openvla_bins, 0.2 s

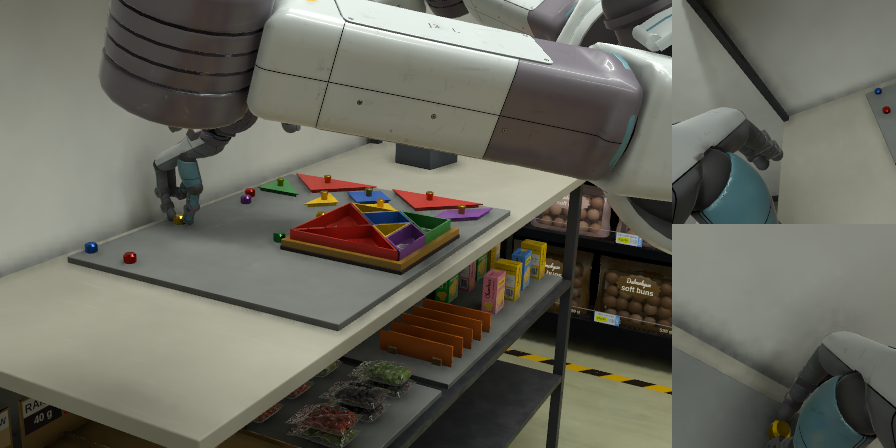R -298 -21 1794, -2 95 30, -82 -19 54, 8, tips 22 38 153, 24 78 155, 9 54 93. L -128 -135 1183, -1 96 30, 99 6 -16, 119, tips 22 14 152, 30 -130 154, 6 -130 154. Camera 549, 2 -96 -30

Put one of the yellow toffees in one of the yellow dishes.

129 122 126 128 128 128 14 128 128 128 128 127 128 128 128 126 128 128 128 128 128 128 255 128 128 128 128 128 128 128 128 128
